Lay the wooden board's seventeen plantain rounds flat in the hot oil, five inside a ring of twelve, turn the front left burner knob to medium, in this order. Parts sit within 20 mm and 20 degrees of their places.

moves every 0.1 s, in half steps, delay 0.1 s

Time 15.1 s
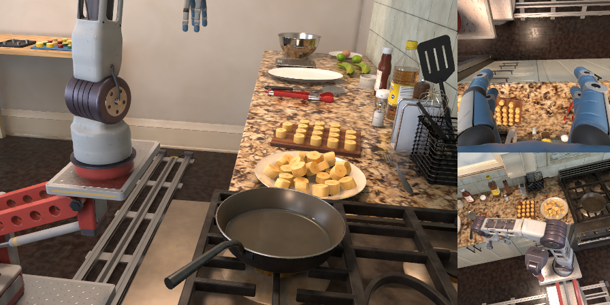C523 R474544618500600500511499599126t518426647i518574647m482574647r482426647e429475535

hold
R503502497500504500500t500504500i500496500m500496500r500504500
R510506493501508502500t500507500i500493500m500493500r500507500
R522512483501518504500t500510500i500491500m500491500r500509500
R534518475502528508500t500510500i500490500m500490500r500510500
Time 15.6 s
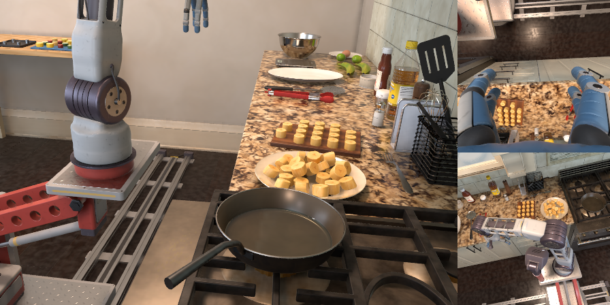C523 R475544617499600501515499599120t518432647i518568647m482568647r482432647e429475535

R542524466502536508500t500508500i500490500m500490500r500510500
R547526464503538510500t500506500i500489500m500489500r500511500
R547526462502538508500t500505500i500489500m500489500r500511500
R549526463502540508500t500506500i500489500m500489500r500511500
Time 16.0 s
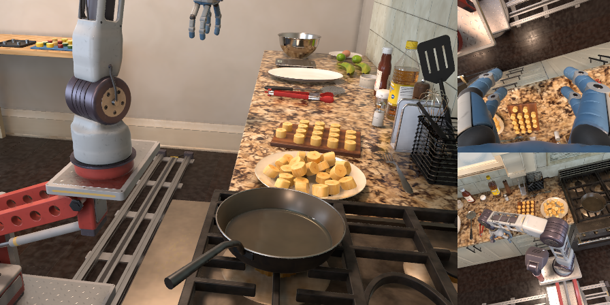C523 R484549610494600504539499592097t518442647i518555647m482555647r482445647e431475534

R547526462504540507500t500507500i500489500m500489500r500511500
R549528462505540509500t500507500i500489500m500489500r500511500
R548526460506538506500t500508500i500489500m500489500r500511500
R549526462506538506500t500508500i500489500m500489500r500511500
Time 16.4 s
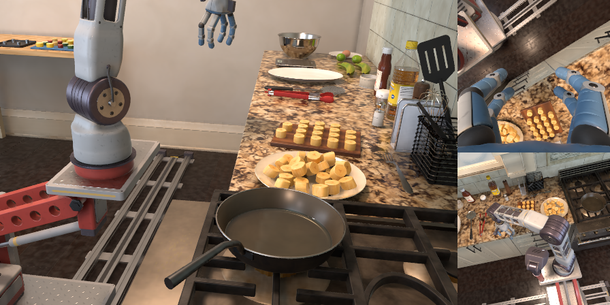C523 R495555602489599510565500576072t518452647i518540647m482540647r482460647e435476532

R548526460506540506500t500509500i500489500m500489500r500511500
R551528461506540506500t500508500i500495500m500495500r500505500
R548526460508540504500t500509500i500495500m500495500r500505500
R548526460508538504500t500510500
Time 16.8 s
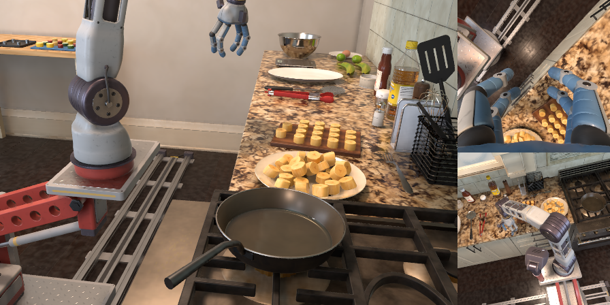C523 R504560595488598517582500558054t518462647i518531647m482531647r482469647e437476531

R547526458508538504500t500503499i500493498m500493498r500507498
R550528459508540504500t500511497i500481495m500481495r500519495
R549526457509540501500t500503500i500501500m500501500r500499500
R547526458509540501500t500506500i500497500m500497500r500503500
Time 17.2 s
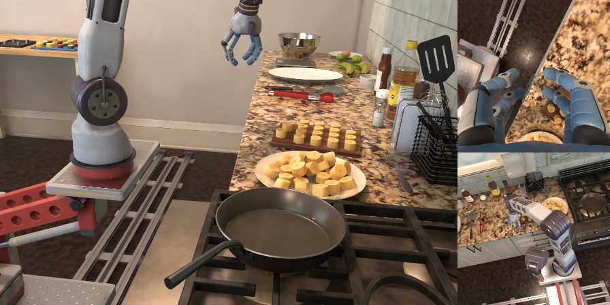C523 R514565587491596525594500533031t518472645i518519644m482519644r482481644e440476529

R547526458509538501500t500498501i500509502m500509502r500491502
R547526458509538501500r500494501
R547528458508540499500
R547526456508540499500
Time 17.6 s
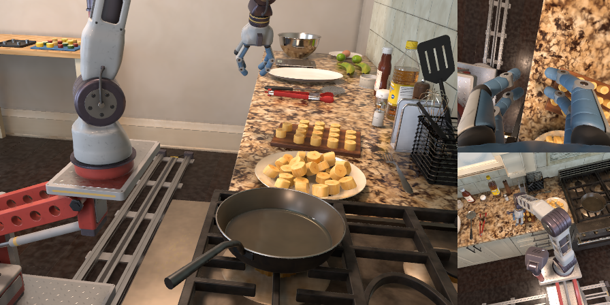C523 R525571578499594534600500503039t518472646i518527646m482527646r482472647e444477527

R547528456508540498500
R547526456508540498500i500501500m500501500
R545526456508540498500
R547528456510538497500
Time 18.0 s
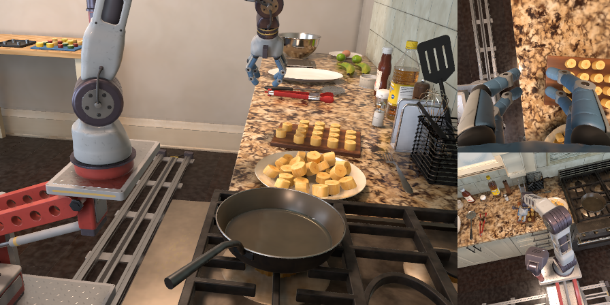C523 R535577569510592538597500475041t518472646i518528646m482528646r482472647e447477525

R548530453509538495500
R549532451509540495500
R553538448507540496500
R558544444507540496500
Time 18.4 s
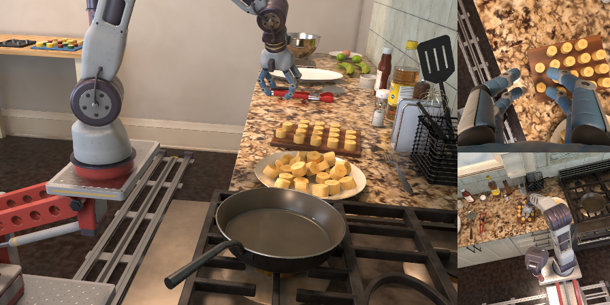C523 R546583560523589540586500450041t518472646i518528646m482528646r482471647e452479523

R559550441505534494500
R556550445505526494500
R543544457503516497500
R529532472
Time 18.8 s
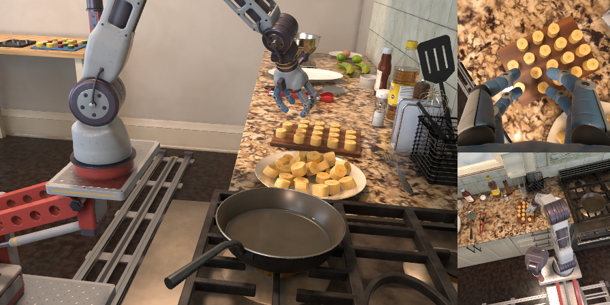C523 R556592550532587538576501435041t518472646i518528646m482528646r482471647e459481521

R514516485499502498500
hold
R500500500
hold
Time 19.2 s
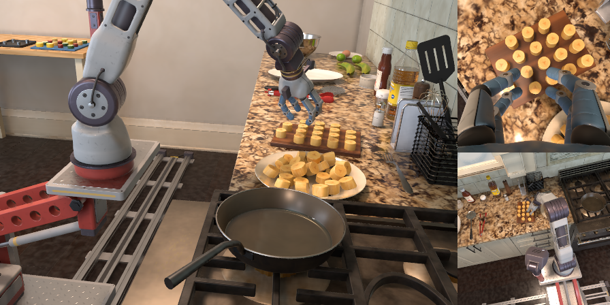C523 R559595547533587538575500434041t518472646i518528646m482528646r482471647e464483520

hold
R503514501
R504530501
R506552500
R504560501t500501500i500499500m500499500r500502500
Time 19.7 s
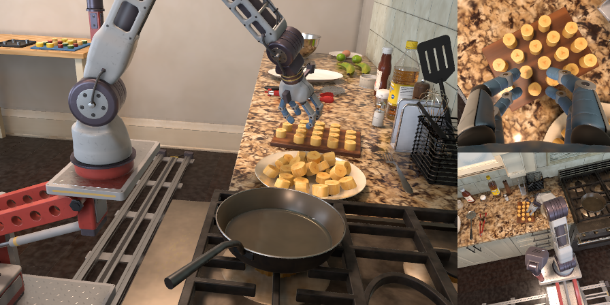C523 R560600547533586538575500434041t518472646i518528646m482528646r482471647e468485520

R502554499t500504500i500495500m500495500r500505500
R500534500
R500514500t500504500i500495500m500495500r500505500
R500506500t500502500i500499500m500499500r500501500
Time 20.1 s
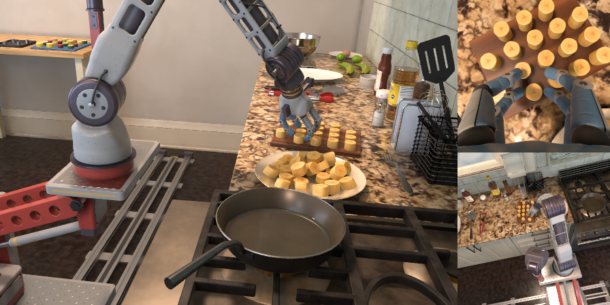C523 R560608547533587538575500434032t518476646i518524646m482524646r482476647e473488520

R500500500t500506499i500491498m500491498r500509498
R500498500t500501500i500499500m500499500r500501500
R500486500t500501500i500498500m500498500r500502500
R500470500t500506498i500492497m500489496r500511496
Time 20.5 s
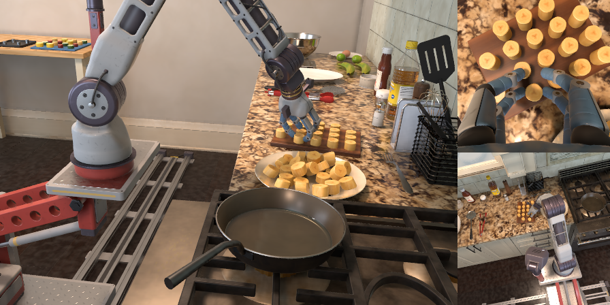C523 R560607547533587538575500434026t518479646i518520646m482522646r482478647e472488520

R502444499t500512496i500483494m500481493r500520493
R502420499500498500500t500509497i500487495m500484494r500517494
R501404502500492500500t500494503i500509504m500500501r500500501
R501402502500488500500i500514505r500499501
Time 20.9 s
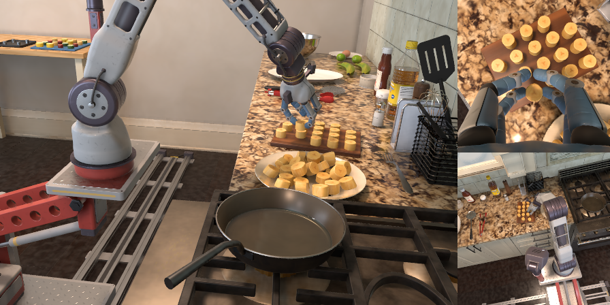C523 R560595547533586538576500435002t518488643i518507641m482521646r482480646e467485520

R500404500500486500500t500492503
R500410500500488500500
R500430500500490500500
R500454500501494502500m500498500
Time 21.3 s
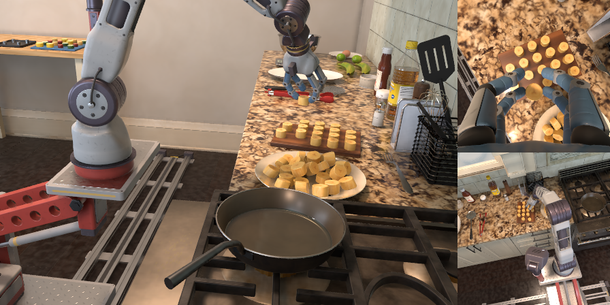C523 R560575547529587541581499442026t518479647i518521646m482522647r482478647e457480519

R502480499501496502500
Rm500497500r500502500
hold
R500500500m500497499r500502499
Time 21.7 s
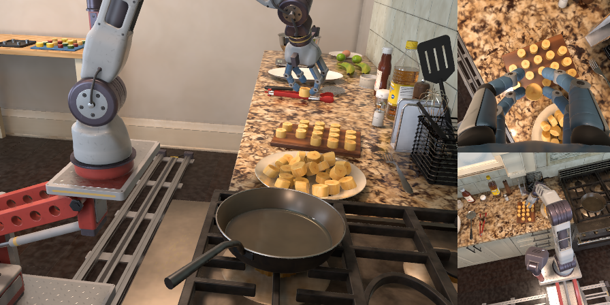C523 R560573547528587541582500443026t518479647i518521646m482522647r482478647e456480519

Rr500503499
B500496500
Rr500503499 B500485500
Rm500497499 B500469500
Rr500504499 B500454500
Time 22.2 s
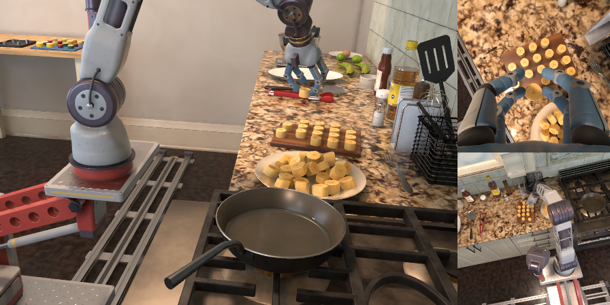C523 R560573544528587541582500443026t518479647i518521646m482522647r482478647e456480517

B500444500
B500440500
B500442500
B500449500
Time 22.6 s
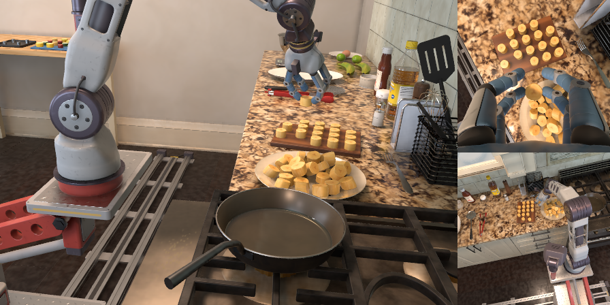C523 R557573519528587541582500443026t518479647i518521646m482522647r482478647e453480490

Rm500497498 B500461500
Rr500504498 B500477500
Rm500496498r500505498
Rm500496499
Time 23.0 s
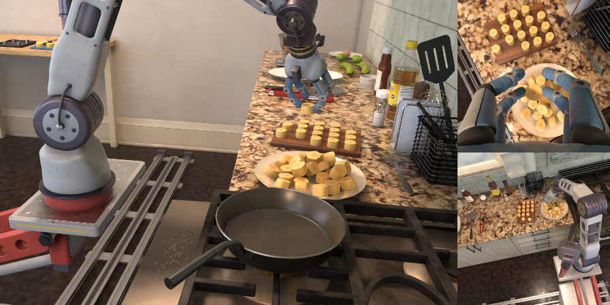C523 R556573507528587541582500443026t518479647i518521646m482522646r482479646e452480479

Rr500504499
hold
hold
R497500484499500498500m500495499
R495500464497500497500
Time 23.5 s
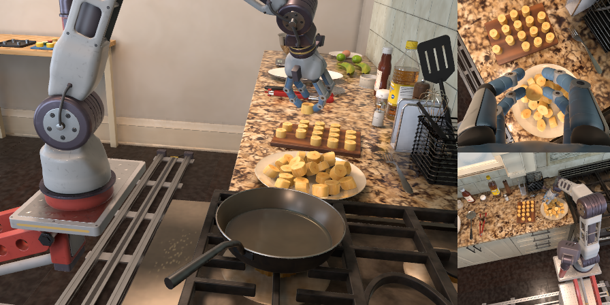C523 R556573508528587541582500443026t518479647i518521646m482522646r482479646e452480480

R488500430496502493500
R485502406495502491500
R482502388493502490500m500495500r500505500
R485504385491502490500
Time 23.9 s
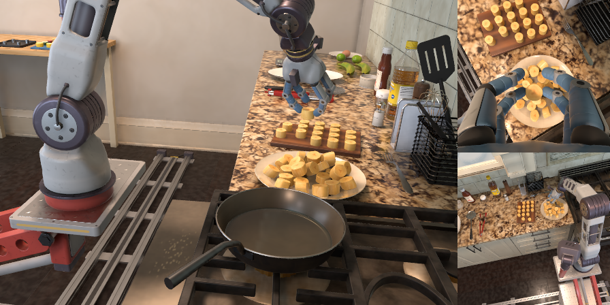C523 R554573493533586539582494443026t518479647i518521646m482522646r482479646e447479475

R482502384491502490500m500494499
R482504384493502490500
R482502384493502490500
R484502383491502490500r500505498
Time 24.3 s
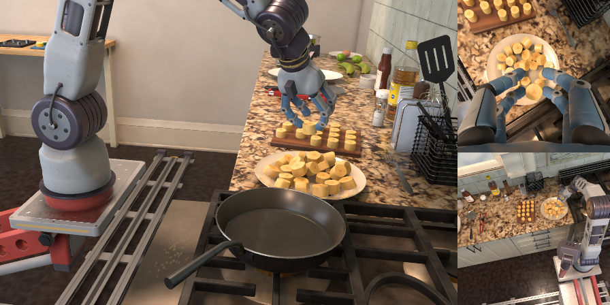C523 R550573469540585534580485442026t518479647i518521646m482521647r482479647e444478470

R482504384491502490500
R482504384493502490500
R482504384493502490500
R484504383491502490500m500494498
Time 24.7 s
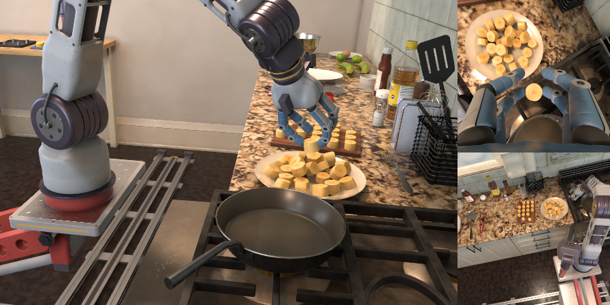C523 R548574448546584529579478442026t518479647i518521646m482521647r482479647e443478465

R482504384491502490500
R485502385491502490500
R483504386491502490500r500506498
R483508388493502490500
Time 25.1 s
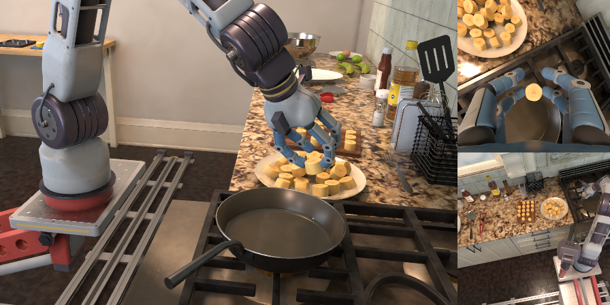C523 R545574424552582524576469443026t518479647i518521646m482521647r482478647e444480458

R485518398493502492500
R487530414494502494500
R493532444
R496526468r500506498
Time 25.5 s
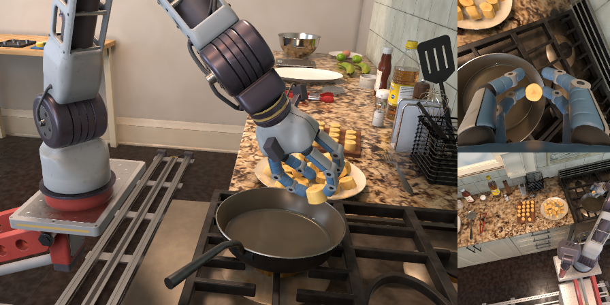C523 R542578404557580520574462444026t518479647i518521646m482521647r482479647e446483448

R499514490
R499506496
Rm500494498
hold
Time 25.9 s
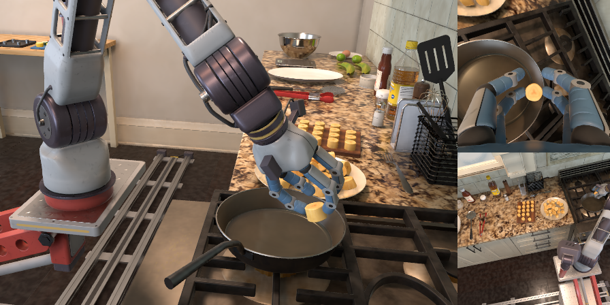C523 R542581399557580519573461444026t518479647i518521646m482521647r482479646e448485445

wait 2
Rr500507499
R501500502
hold
Rr500507498
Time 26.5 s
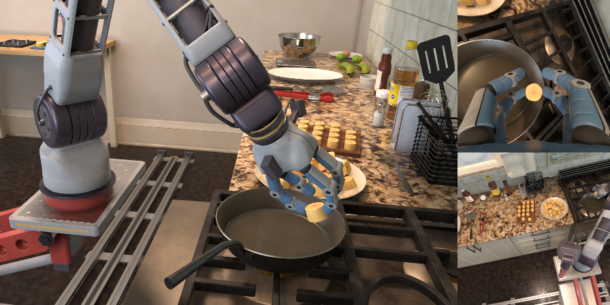C523 R542581400557580519573461444026t518479647i518521646m482521647r482479647e448485445

hold
Rm500494498
hold
R500506500
R500516500
R500534500
R500554500
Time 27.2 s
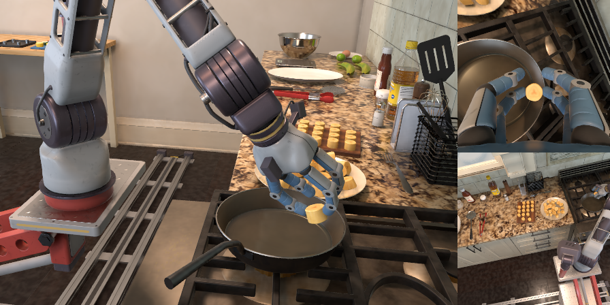C523 R542583400557580519573461444026t518479647i518521646m482521647r482479647e448485445

R499562498
R499558498r500507498
R499542498r500507497
R498530501
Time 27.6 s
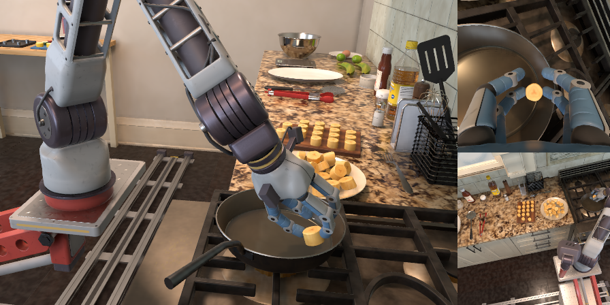C523 R542594399557580519573461444026t518479647i518521646m482521647r482479647e452488441

R498514501t500497500i500503501m500497498r500503498
R500506500t500494500i500507500m500501498r500499498
Ri500506500m500502498r500497499
Rm500502499r500497499
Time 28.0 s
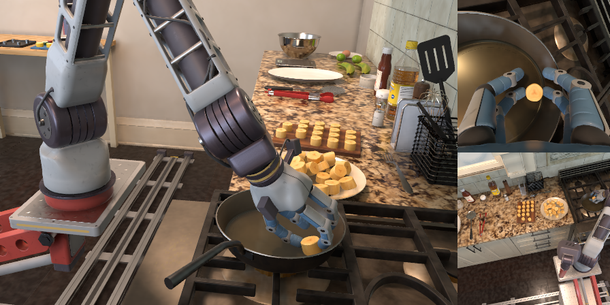C523 R542598399557580519573461444034t518475647i518525647m482523645r482478645e454489439

Rm500502500r500496500
Rm500503501r500496501
Rm500503502r500497502
hold
